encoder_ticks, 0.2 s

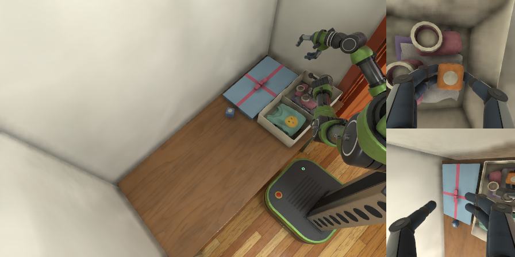R joints 15 -15 129 25 -45 152, 518 -283 316, 53 0 -85, -84 -10 -53, 54, tips 0 -36 145, 12 35 146, -12 35 146. L joints -59 24 47 37 -26 117, 388 -312 60, 21 -17 -96, -2 -99 17, 40, tips 0 29 145, 12 -29 146, -12 -29 147. Torso joints 757. Base. Camera 160 585 1257, 41 -19 -89, -66 -73 -15
2215,1875,3513,2335,1532,3781,54,0,-36,145,12,35,146,-12,35,146,1382,2323,2579,2470,1747,3376,40,0,29,145,12,-29,146,-12,-29,147,757,0,0,2048

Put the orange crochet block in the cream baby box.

2215,1875,3513,2335,1532,3781,54,0,-36,146,12,35,146,-12,35,146,1385,2324,2575,2476,1747,3368,25,0,19,143,12,-21,145,-12,-20,145,757,0,0,2048
